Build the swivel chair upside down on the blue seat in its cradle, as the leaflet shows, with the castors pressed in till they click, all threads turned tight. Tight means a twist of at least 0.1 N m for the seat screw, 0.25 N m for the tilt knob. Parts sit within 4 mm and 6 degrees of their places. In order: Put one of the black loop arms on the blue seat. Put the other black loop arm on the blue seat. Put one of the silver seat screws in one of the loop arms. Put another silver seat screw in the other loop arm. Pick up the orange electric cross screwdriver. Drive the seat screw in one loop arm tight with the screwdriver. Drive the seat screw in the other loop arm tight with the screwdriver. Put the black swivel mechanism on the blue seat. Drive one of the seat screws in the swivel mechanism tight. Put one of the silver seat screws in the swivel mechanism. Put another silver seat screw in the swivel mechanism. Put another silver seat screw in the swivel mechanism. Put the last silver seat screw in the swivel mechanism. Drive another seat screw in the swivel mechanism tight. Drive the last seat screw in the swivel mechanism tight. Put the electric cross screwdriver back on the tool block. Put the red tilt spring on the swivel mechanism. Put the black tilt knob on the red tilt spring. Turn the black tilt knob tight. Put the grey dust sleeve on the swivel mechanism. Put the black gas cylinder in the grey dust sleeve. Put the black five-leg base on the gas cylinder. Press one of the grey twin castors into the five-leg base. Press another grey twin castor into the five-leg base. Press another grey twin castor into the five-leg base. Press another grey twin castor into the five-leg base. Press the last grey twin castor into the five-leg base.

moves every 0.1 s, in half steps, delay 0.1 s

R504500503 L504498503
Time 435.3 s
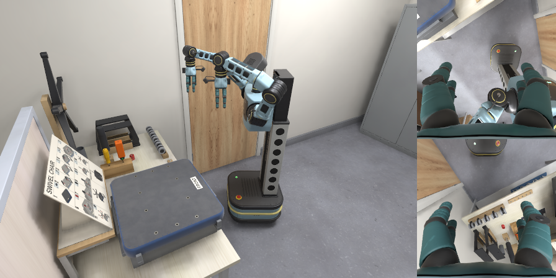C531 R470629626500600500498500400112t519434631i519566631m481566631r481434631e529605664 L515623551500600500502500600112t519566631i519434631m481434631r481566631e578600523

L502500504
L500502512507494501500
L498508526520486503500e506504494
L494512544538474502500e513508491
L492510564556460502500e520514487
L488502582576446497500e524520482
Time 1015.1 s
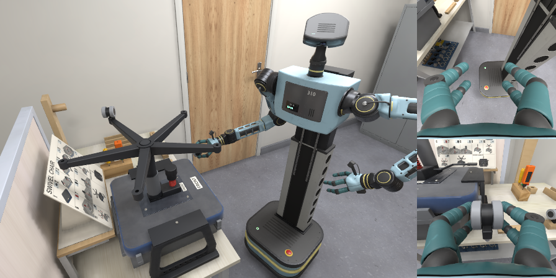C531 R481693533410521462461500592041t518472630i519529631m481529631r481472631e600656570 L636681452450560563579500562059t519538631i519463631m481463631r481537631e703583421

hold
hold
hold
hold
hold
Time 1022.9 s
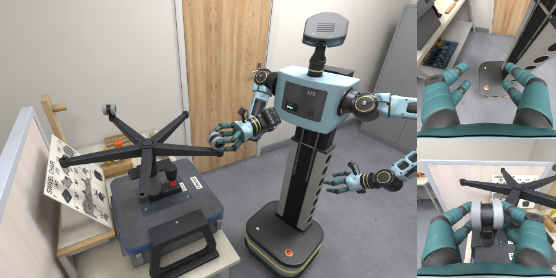C531 R507612432410521463461497592041t519472630i519529631m481529631r481472631e552648512 L636681452451560563579500562059t519538631i519463631m481463631r481537631e703583421

hold
R499512503
R499514503
R499516503
R499518503e495504507
R499520503t500528489m500457479
R498522501
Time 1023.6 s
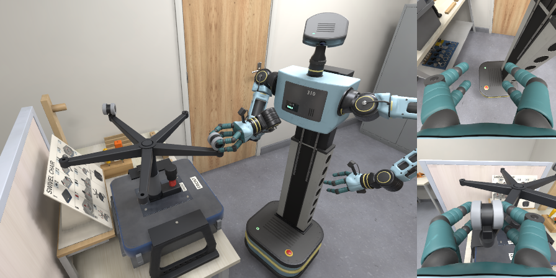C531 R507613432410521463461497592041t519472630i519529631m481529631r481472630e551648513 L636681452451560563579501562059t519538631i519463631m481463631r481537631e703583421

R498520501501502497500
hold
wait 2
R496520500
R496522500
hold
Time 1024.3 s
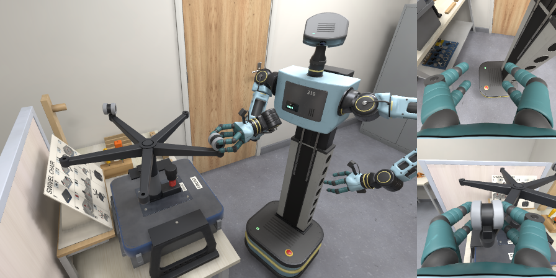C531 R507613432409520463461497592041t519472630i519529631m481529631r481473630e551648513 L636681453450560563579501562059t519538631i519463631m481463631r481537631e703583421

hold
hold
R495512498
R495504498
R493496499
R493488499499500494500
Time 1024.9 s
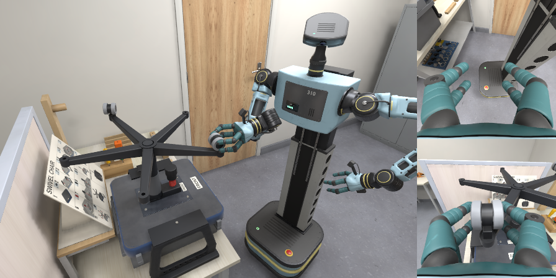C531 R507613432409521463461496592041t519472630i519529631m481529631r481473630e551648513 L636681453450560563579501562059t519538631i519463631m481463631r481537631e703583421

R489482501498500492500
R486478503497500490500
R485474506497500490500
R485476506497500490500
R487480505498500492500
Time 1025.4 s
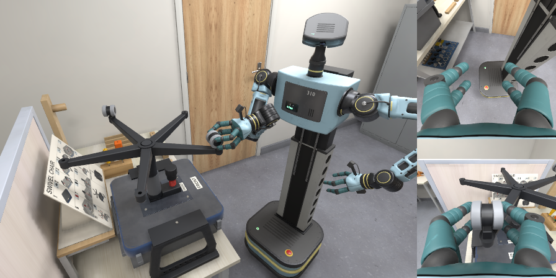C531 R505609432411525463461499592041t519472630i519529631m481529631r481472630e551646510 L636681452451560563579500562059t519538631i519463631m481463631r481537631e703583421

R491480505499500494500
R494480506499500494500
R494482506
R496488505
R497492504499500498500
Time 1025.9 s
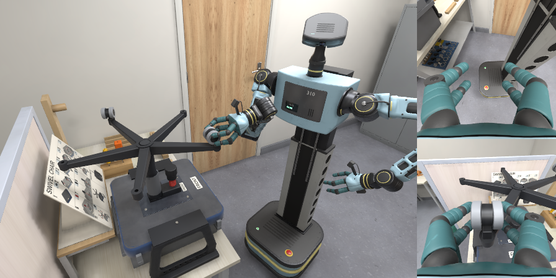C531 R502606433412529463462502592041t519472630i519529631m481529631r481472630e550644507 L636681452451560563579500562059t519538631i519463631m481463631r481537631e703583421

hold
hold
hold
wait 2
R506506503500498504500t500514496i500476493m500476493r500523493
R513514502501498506500t500499500i500499500m500501500r500501500
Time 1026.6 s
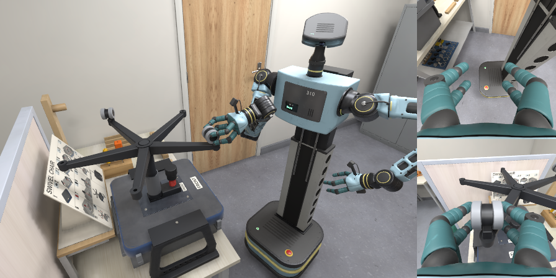C531 R502606432412528463462502592041t519472630i519530631m481530631r481472631e550644507 L636681452451560563579500562059t519538631i519463631m481463631r481537631e703583421

R513518502501498506500t500498500i500502500m500502500r500498500
R510516501t500496500i500504500m500504500r500496500
R505510502501500502500t500491500i500508500m500508500r500490500
Rt500491501i500509500m500509500r500490500
Rt500494501i500506500m500506500r500493500
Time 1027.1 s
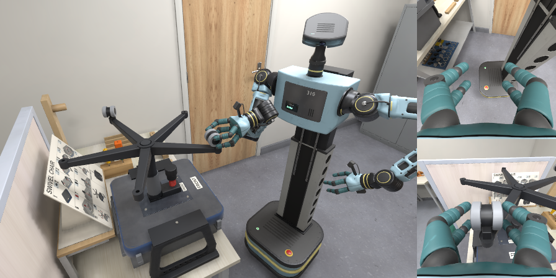C531 R504608432411526463461500592058t519463630i519537631m481537631r481464631e551645509 L636681452451560563579500562059t519538631i519463631m481463631r481537631e703583421

R500500504i500502500m500502500
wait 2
R517490511
R533480518
R549472523e509496491
R554470528
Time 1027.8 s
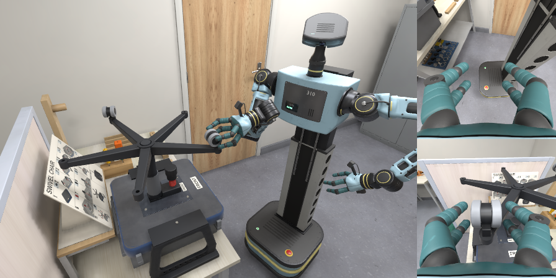C531 R508606434411527463461500592062t519461631i519539631m481539631r481461631e552646509 L636681452451560563579500562059t519538631i519463631m481463631r481537631e703583421

R553476535497496504500
R548486542497490506500
R536500544496488509500
R520510541496490509500
R509512529
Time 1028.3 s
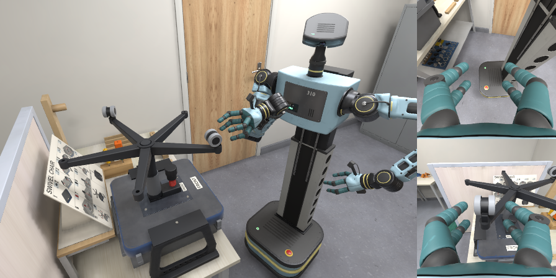C531 R517604441412522457456500590062t519461631i519539631m481539631r481461631e553650513 L636681452451560563579500562059t519538631i519463631m481463631r481537631e703583421

hold
hold
hold
hold
hold
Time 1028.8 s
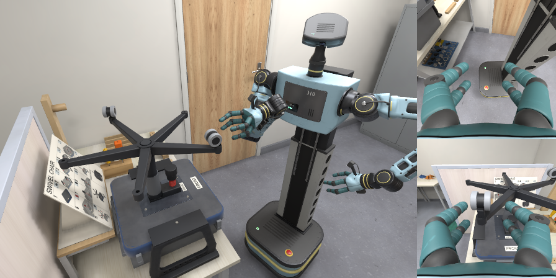C531 R518605443412521456455500589062t519461631i519539631m481539631r481461631e553651516 L636681452451560563579500562059t519538631i519463631m481463631r481537631e703583421

B500498500
B500493499
B499485497
B499477495
B499469493
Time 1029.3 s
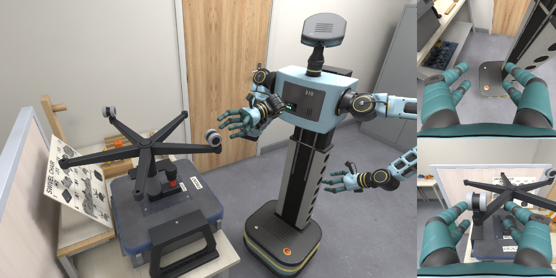C531 R512605449412521457456500590062t519461631i519539631m481539631r481461631e549651521 L631681458451560563579500561059t519538631i519463631m481463631r481537631e699583425

B499462491
B498455490
B498449489
B497444488
B497439487
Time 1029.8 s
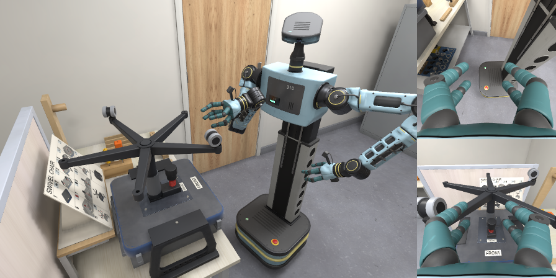C531 R495605471411521460459500591062t519461631i519539631m481539631r481461631e533651543 L614681475454560565582500558059t519538631i519463631m481463631r481537631e679583441

B497435486
B497431486
B497429485
B497428485
B496428484
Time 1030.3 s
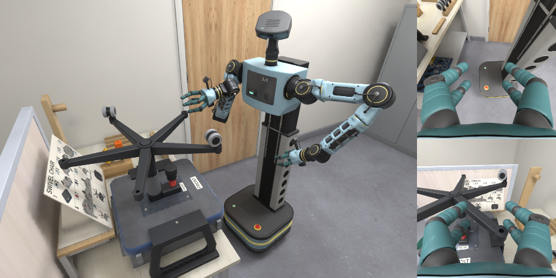C531 R467605512408521466465500594062t519461631i519539631m481539631r481461631e512651577 L585681508458560568585500553059t519538631i519463631m481463631r481537631e652583467

B496428485
B497430485
B497432485
B497435486
B497439487
